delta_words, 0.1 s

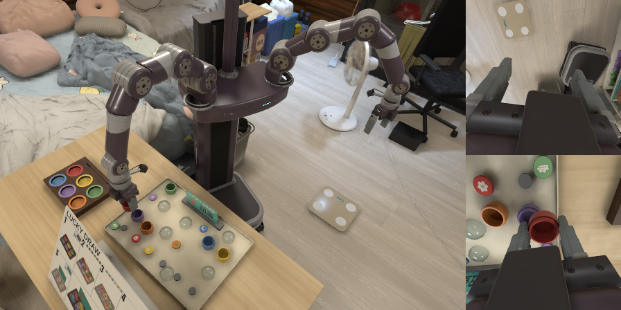R -323 945 621, 0 100 -1, -83 1 55, 46. L 685 830 990, 0 100 0, -88 0 -48, 94. Base. Camera 1023, 5 73 69, 100 -7 0

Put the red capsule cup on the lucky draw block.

R left 45 up 1 away 31 tipaway 1 cw 8 close 10 L right 0
